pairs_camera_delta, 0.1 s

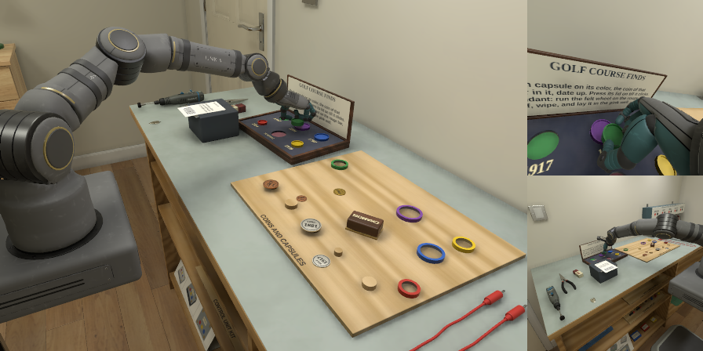R 95 -151 1086, 9 58 81, 98 10 -18, 18, tips 13 17 91, 14 60 92, 5 37 56. Base. Camera 456, 0 -87 -50

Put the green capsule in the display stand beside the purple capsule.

position x=+1 y=+1 z=-2 grip=-3 thumb thumb_x=+0 thumb_y=+1 thumb_z=+0 index index_x=+1 index_y=-4 index_z=-1 middle middle_x=+0 middle_y=+0 middle_z=+0 | base forward=+0 left=+15 turn_left=+0.0
